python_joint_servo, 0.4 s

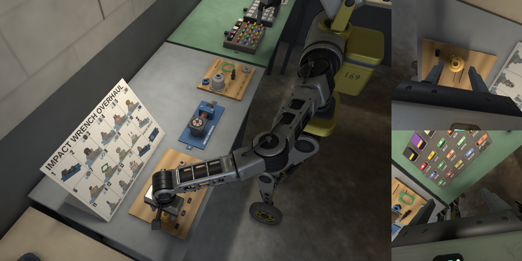R joints 104 93 -101 115 -89 93 -128, 329 -431 189, 0 0 -100, -50 -87 0, 110. L joints 58 81 -75 51 -81 69 -121, 358 678 70, 10 2 -99, 99 2 10, 59. Torso joints 482. Base. Camera 131 927 911, 25 -56 -79, -91 -41 0
right.servo_j([1.813, 1.624, -1.761, 2.006, -1.560, 1.619, -2.234])
right.gripper.move(0.110)
left.servo_j([1.021, 1.407, -1.313, 0.891, -1.421, 1.200, -2.105])
left.gripper.move(0.059)
torso.move(0.482)
base.move(0.000, 0.000, 0.000)

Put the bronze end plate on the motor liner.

right.servo_j([1.814, 1.624, -1.760, 2.006, -1.559, 1.621, -2.234])
left.servo_j([1.092, 1.391, -1.446, 0.869, -1.374, 1.155, -2.116])
